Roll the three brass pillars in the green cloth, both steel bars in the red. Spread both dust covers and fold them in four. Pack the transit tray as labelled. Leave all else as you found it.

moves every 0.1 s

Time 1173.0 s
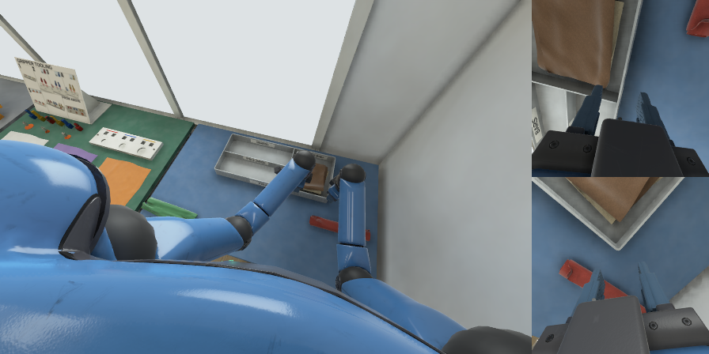C560 R576697342507599514582486555050e561650255 L537697356504599516471516406050e480645288

R508501489500517503500 L502501493
R508501488500517502500 L503501493498500501500
R509501488499517502500 L503501492
R509501489499517503505 L503501492499500500505
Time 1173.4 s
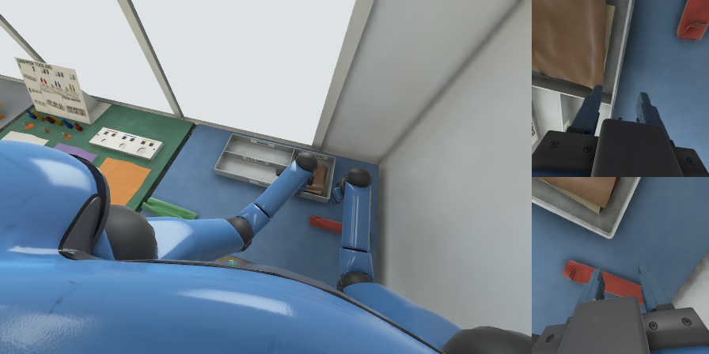C560 R580698337507599512594490532050e562650252 L538698352504599514471514405050e480645287

R508501489500517503500 L502501493499500500500
R508501489500517503500 L502501493
R508501489500517503500 L503501492499500500500
R509500489499517502500 L503501492
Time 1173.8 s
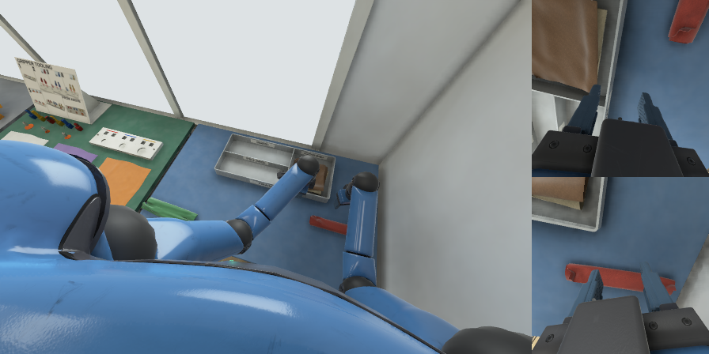C560 R584698332505599510600495506055e562651249 L539698349503599512471513405055e480646286

R509501489499517502500 L503500492498500501500
R509501489500517503505 L503501492498500501505
R508501489500517503500 L503501493
R508501490499517502500 L503502493499500500500
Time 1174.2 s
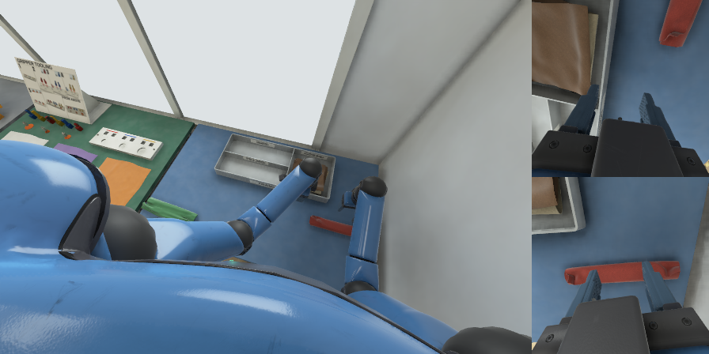C560 R588699327503600509598499480060e563652246 L541699346502599510471511405060e481646285

R507502491499517501500 L504502492
R507502492500518501500 L505502492499500500500
R507503493500518501500 L506503492
R507503494499517501504 L506503492499500500504
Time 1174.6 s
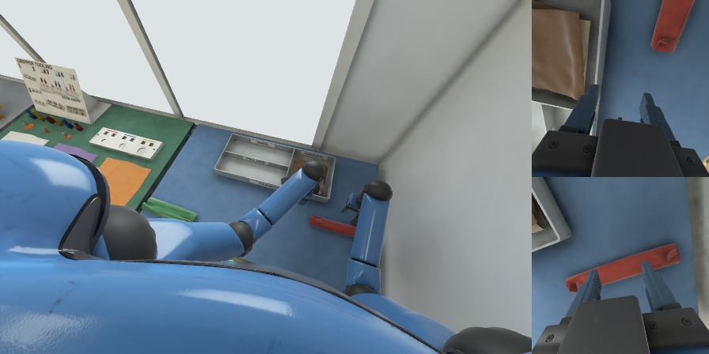C560 R591700323503600507589500454060e563652245 L543700343502600509471509405060e482646284

R507503494499517501500 L506503492498500501500
R507503494500517501500 L506503492
R507503493500517501500 L506503492499500500500
R507503494499517501500 L506503492499500500500
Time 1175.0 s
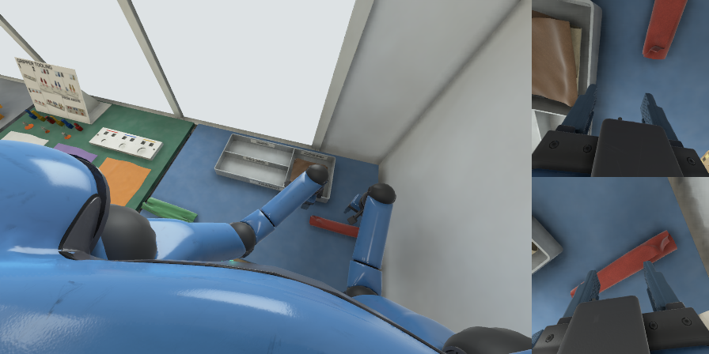C560 R594701321503600505574501433064e563652243 L545701339502600507471507405064e483646284

R506503494499517500500 L506503492499500500500
R506503494500517500504 L506503492499500500504
R507503493500517501500 L506503492499500500500
R507503493499517501500 L506503492499500501500
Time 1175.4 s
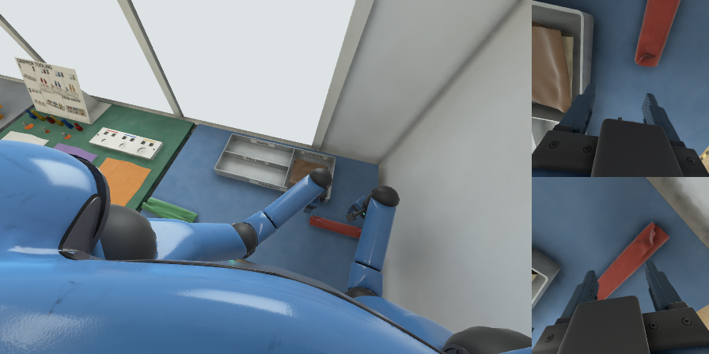C560 R597703318503600504554502416068e563652243 L548703336501600506471506404068e484645283

R506503494499517501500 L506503492498500501500
R506503494500517501500 L506503492
R507503494500518501500 L506503492499500500500
R507503493499518501505 L506503492499500500505
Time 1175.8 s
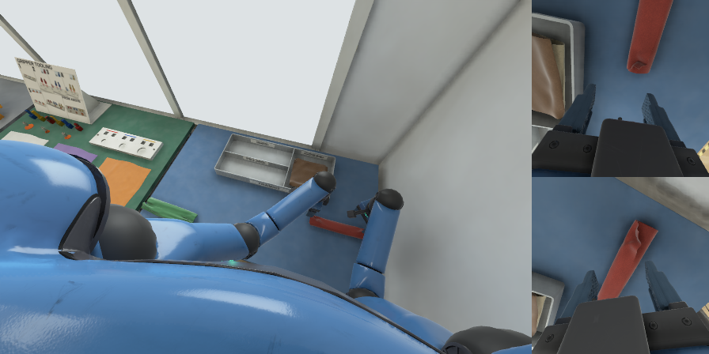C560 R600704315502600502529502404068e564652242 L551704332500600504471504404068e486645283

R506503494499517500500 L506502492499500500500
R506503494500517500508 L506503491499500500508
R507503494500517501500 L506503492499500500500
R507503494499517501500 L506503492499500500500
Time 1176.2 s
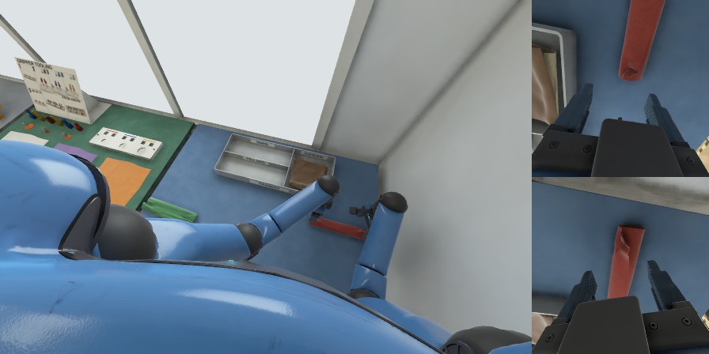C560 R603706313502600501503501400076e564652242 L554706328500600502471502404076e487644283

R506503494499517501500 L506503492499500500500
R506503494500516501500 L505503493499500500500
R505502495500513500500 L504502494499500500500
R503502496500510500500 L504502495499500501500
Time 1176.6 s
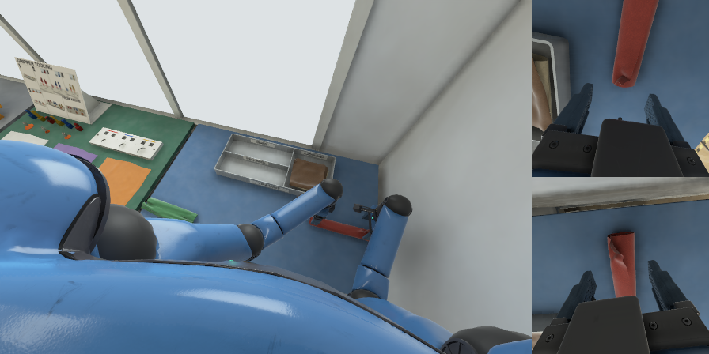C560 R605707310501600500479500402076e565652241 L556707325500600501471501404076e488644282

R502501497500507500500 L503501496
R502500498500505500500 L502500498
hold
R500500500
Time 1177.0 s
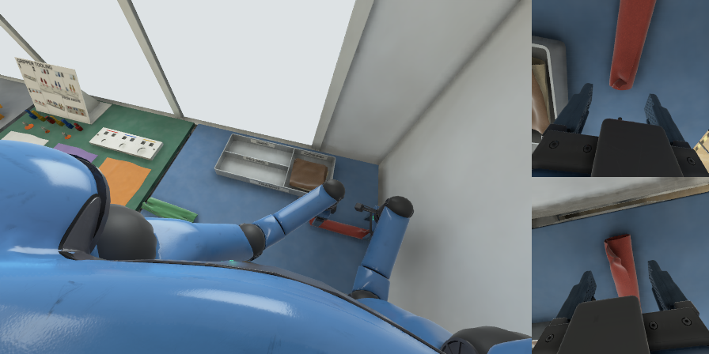C560 R606707309500600500471500404076e565652241 L557708324499600500471500404076e489643282

hold
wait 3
L499500499
hold
hold
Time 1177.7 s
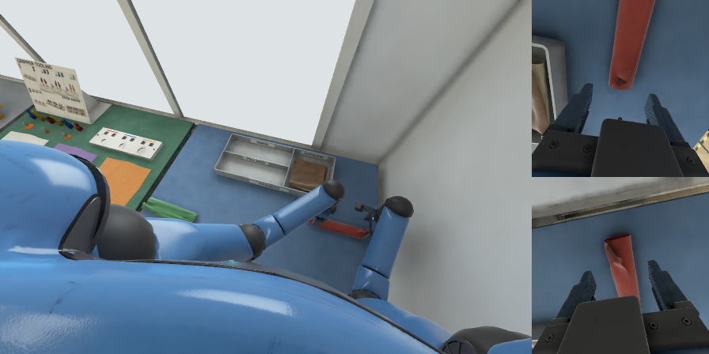C560 R606707309501600500471500404076e565652241 L557708324499600500471500404076e489644282

hold
R502502499 L501501500
R504504499 L502504499
R506507498 L503508498
R508510497 L504511497
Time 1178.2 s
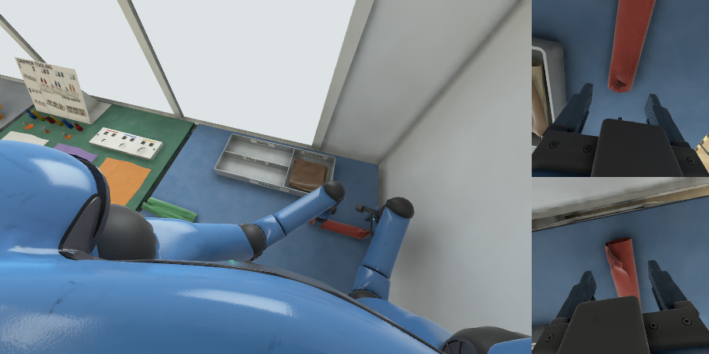C560 R608709309501600500471500404076e565652241 L557710324499600500471500404076e490643282

R509512497 L504512497
R508512498 L503512498
R505512498 L502511499
R502512499 L501511499
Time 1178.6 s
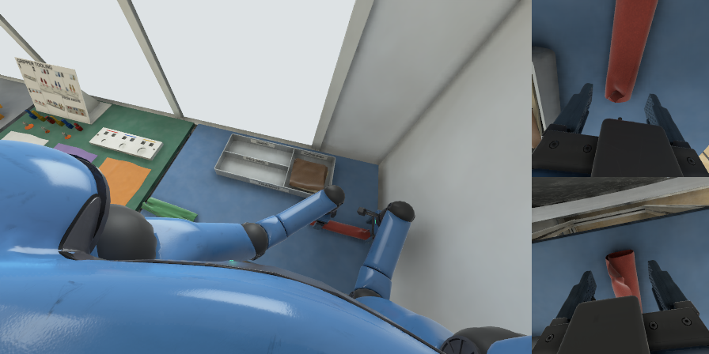C560 R611715308500600500471500404076e566652242 L559715323499600500471500404076e491642283

R500511500500500500500 L500511499
R500510500 L500511500
R500510500 L500510500
R500510499 L500510500
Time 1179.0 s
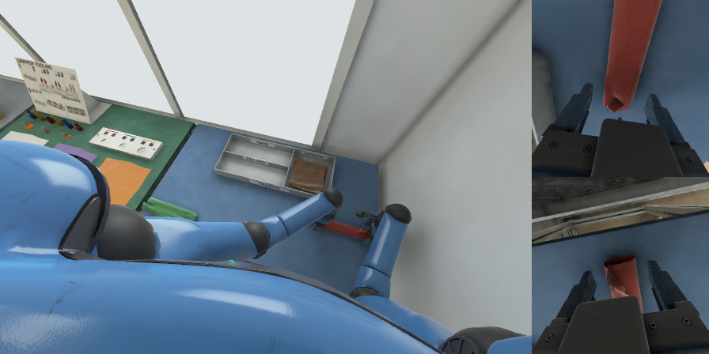C560 R611720308500600500471500404076e567652242 L559720323499600500471500404076e493642283

R500510500 L500510500
R500509500 L500509500
R500507500 L500507500
R500504500 L500504500
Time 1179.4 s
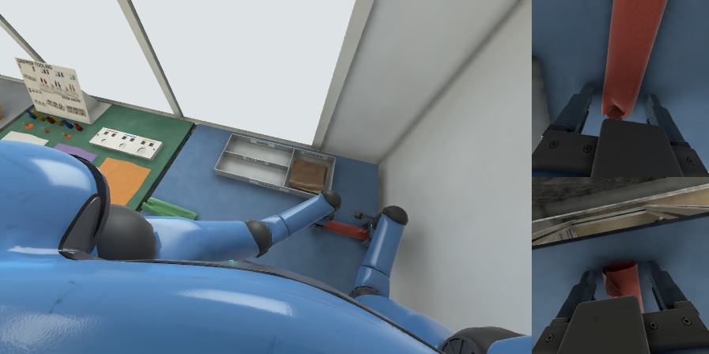C560 R611724308500600500471500404076e567652243 L559724323499600500471500404076e494641284

L500502500
hold
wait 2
R500500500500500500490 L500499500500500500490
hold
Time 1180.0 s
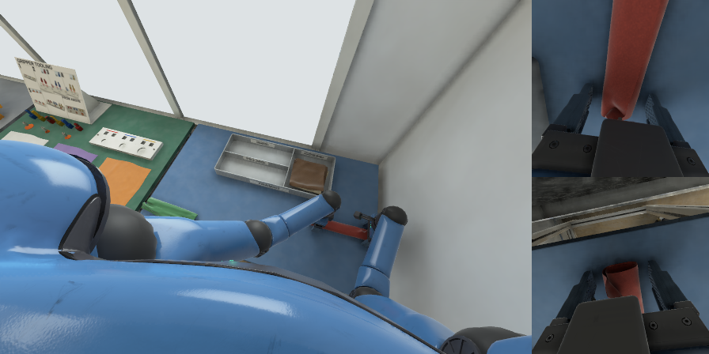C560 R611724308500600500471500404076e567652243 L559724323499600500471500404076e494641284

hold
hold
hold
hold
R500500499500500500489 L500500499500500500489
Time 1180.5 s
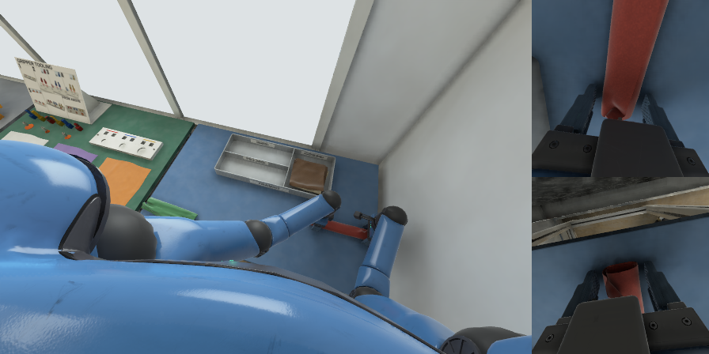C560 R611724308500600500471500404066e567652243 L559724323499600500471500404066e494641284

hold
hold
hold
R499500500500500500489 L499500500500500500489
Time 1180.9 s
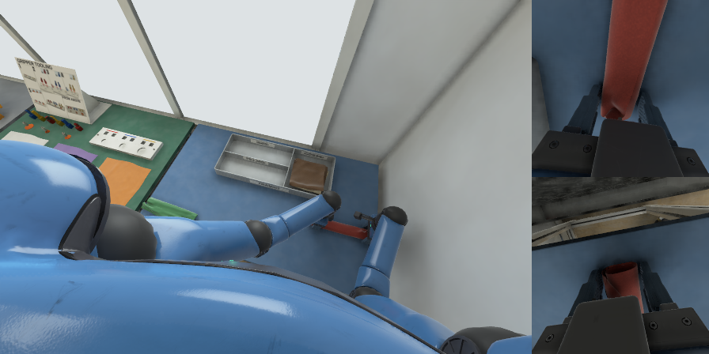C560 R611724308500600500471500404048e567652243 L559725323499600500471500404048e494641284

hold
hold
R500499500
R500499500500500500496 L501499500500500500496
hold
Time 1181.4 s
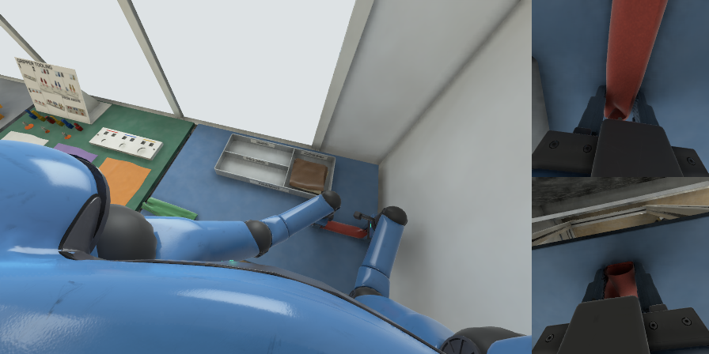C560 R611724308500600500471500404040e567652243 L559725323499600500471500404040e494641284

L500500500
hold
R500500500500500500496 L500500500500500500496
hold
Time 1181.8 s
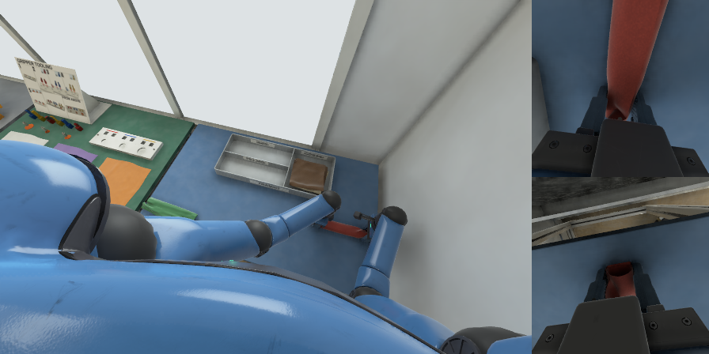C560 R611724308500600500471500404036e567652243 L559725323499600500471500404036e494641284

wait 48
R500500500500500500495 L500500500500500500495
hold
hold
hold
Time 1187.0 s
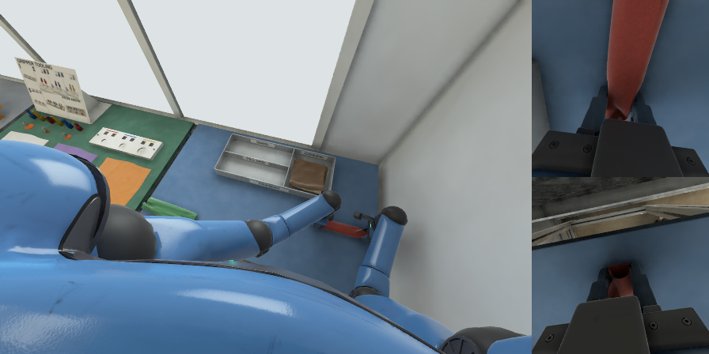C560 R611725308500600500471500404031e567652243 L559725323499600500471500404031e494641284

hold
hold
R500499500500500500496 L499499500500500500496
hold
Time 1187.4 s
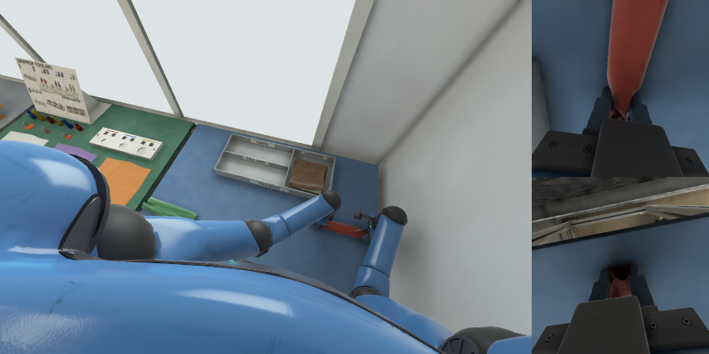C560 R611724308500600500471500404027e567652243 L559724323499600500471500404027e494641284

L500500500
hold
R500500500500500500496 L500500500500500500496
hold
R499500500500500500497 L500500499500500500497
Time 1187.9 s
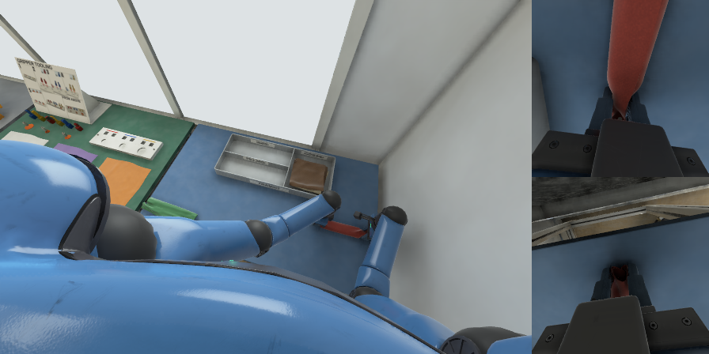C560 R611724308500600500471500404023e567652243 L559725323499600500471500404023e494641284

hold
R500500500500500500497 L500500500500500500497
hold
hold
hold
